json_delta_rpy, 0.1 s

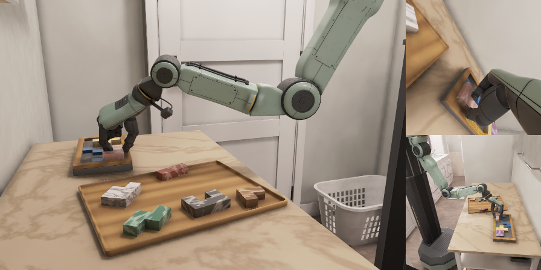R 740 24 49, 17 -41 -90, 94 34 2, 10, tips 19 36 148, 21 75 150, 8 54 76, -14 52 67. Base. Camera 455 892 316, 5 -97 -25, -100 -5 -1

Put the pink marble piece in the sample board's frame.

{"arm": {"thumb": {"thumb_x": 0.0, "thumb_y": -2.1, "thumb_z": 0.0}, "index": {"index_x": 0.0, "index_y": 2.2, "index_z": 0.1}}}
